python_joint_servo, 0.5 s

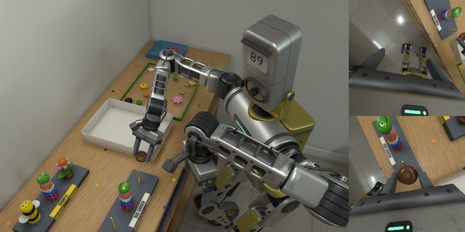R joints 93 58 -96 124 -107 61 34, 442 -147 159, 40 30 -87, 60 -80 0, 52. L joints 152 40 -119 101 136 -97 52, 358 186 400, 0 0 -100, 0 -100 0, 110. Torso joints 357. Base. Camera 563 589 1069, -24 -69 -69, -95 33 1
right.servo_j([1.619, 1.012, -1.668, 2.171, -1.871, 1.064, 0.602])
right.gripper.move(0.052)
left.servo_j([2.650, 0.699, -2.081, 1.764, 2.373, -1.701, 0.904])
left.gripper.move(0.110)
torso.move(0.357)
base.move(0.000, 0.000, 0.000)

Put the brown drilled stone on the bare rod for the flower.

right.servo_j([1.597, 0.982, -1.673, 2.165, -1.895, 1.052, 0.606])
right.gripper.move(0.044)
